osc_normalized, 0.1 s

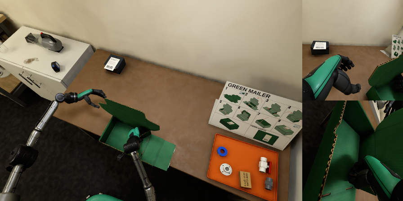R 624 -130 17, 23 -37 -90, 60 78 -17, 0, tips 13 35 124, 20 49 123, 4 48 124, -12 49 121, -28 51 109. L 746 154 138, -8 -77 -63, -98 17 -8, 58, tips 15 -10 124, 21 -83 125, 4 -83 125, -13 -84 122, -27 -85 109. Base. Camera 386 -350 1027, 44 20 -87, 30 -95 -7

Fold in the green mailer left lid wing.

[0.000, 0.000, 0.000, 0.000, 0.000, 0.000, 1.00, 0.000, 0.000, 0.000, 0.000, 0.000, 0.000, 0.000, 0.000, 0.000, 0.000, 0.000, 0.000, 0.000, 0.000, 0.000, 0.028, -0.039, 0.000, -0.063, 0.048, 0.077, -0.21, 0.000, 0.000, 0.000, 0.000, 0.000, 0.000, 0.000, 0.000, 0.000, 0.000, 0.000, 0.000, 0.000, 0.000, 0.000, 0.000, 0.000, 0.000]
